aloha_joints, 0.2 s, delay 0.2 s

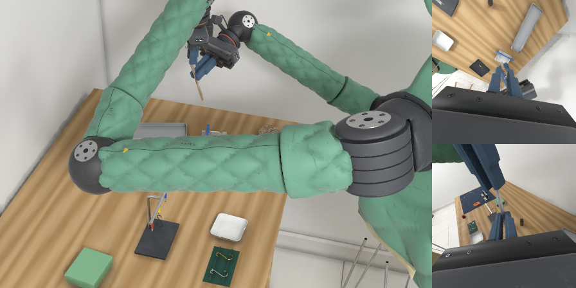R joints 40 14 -34 97 -87 76 -50, 753 119 1129, -18 93 -33, 98 20 1, 7. L joints 69 41 -58 114 73 -103 130, 744 142 1196, 19 -8 -98, 88 -42 21, 14. Torso joints 809. Camera -389 1003 2053, 60 -50 -63, -63 -78 3
[1.208, 0.711, -1.020, 1.995, 1.270, -1.803, 2.262, 0.13, 0.693, 0.239, -0.586, 1.697, -1.514, 1.332, -0.881, 0.06, 0.809]

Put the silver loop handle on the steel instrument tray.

[1.206, 0.713, -1.018, 1.995, 1.275, -1.799, 2.248, 0.09, 0.693, 0.239, -0.586, 1.696, -1.514, 1.332, -0.882, 0.00, 0.809]
